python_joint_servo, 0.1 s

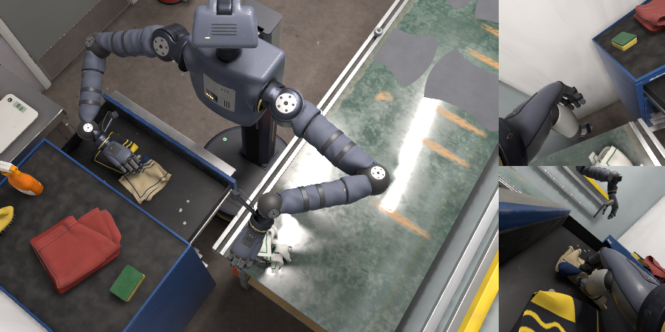R joints 31 65 -54 101 130 -55 -88, 412 -199 67, 1 42 -91, 2 91 42, 0, tips 15 45 122, 21 59 126, 4 58 125, -13 53 122, -27 54 110. L joints 73 83 -67 127 63 -63 52, 490 324 253, 10 -9 -99, -99 -3 -10, 41, tips 15 -19 125, 21 -74 126, 4 -75 126, -13 -76 122, -27 -78 109. Torso joints 712. Base. Camera 686 519 1581, -31 -22 -92, -56 83 -2
right.servo_j([0.537, 1.131, -0.940, 1.757, 2.273, -0.953, -1.542])
right.gripper.move(0.000)
right.move_thumb(0.015, 0.045, 0.122)
right.move_index(0.021, 0.059, 0.126)
right.move_middle(0.004, 0.058, 0.125)
right.move_ring(-0.013, 0.053, 0.122)
right.move_little(-0.027, 0.054, 0.110)
left.servo_j([1.272, 1.445, -1.174, 2.209, 1.098, -1.107, 0.916])
left.gripper.move(0.041)
left.move_thumb(0.015, -0.019, 0.125)
left.move_index(0.021, -0.074, 0.126)
left.move_middle(0.004, -0.075, 0.126)
left.move_ring(-0.013, -0.076, 0.122)
left.move_little(-0.027, -0.078, 0.109)
torso.move(0.712)
base.move(0.000, 0.000, 0.000)

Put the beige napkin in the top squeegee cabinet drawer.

right.servo_j([0.536, 1.136, -0.936, 1.756, 2.278, -0.957, -1.546])
right.gripper.move(0.008)
right.move_thumb(0.015, 0.033, 0.124)
right.move_index(0.021, 0.061, 0.126)
right.move_middle(0.004, 0.061, 0.125)
right.move_ring(-0.013, 0.061, 0.122)
right.move_little(-0.028, 0.062, 0.110)
left.gripper.move(0.040)
left.move_little(-0.028, -0.078, 0.109)
